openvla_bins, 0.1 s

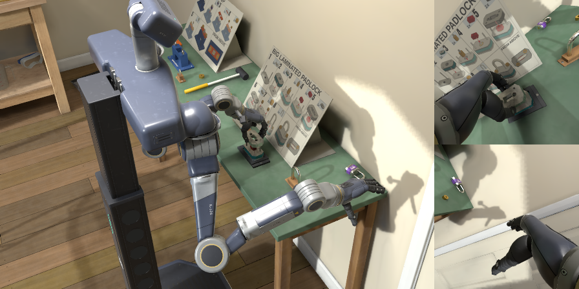R 430 179 1562, 61 64 47, 57 -77 29, 96, tips 15 -12 123, 21 106 124, 4 106 125, -13 107 122, -28 104 102. L 136 -28 1975, 5 76 64, -90 32 -31, 42, tips 15 -18 124, 24 -75 125, 6 -75 126, -10 -42 56, -22 -41 51. Base. Camera 1346, -5 -76 -64

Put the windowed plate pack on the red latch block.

128 128 128 128 128 128 255 128 128 128 128 128 128 128 128 128 128 128 128 128 128 128 128 129 129 128 128 128 73 128 128 128 128 128 128 128 128 128 128 128 128 128 128 128 128 128 128
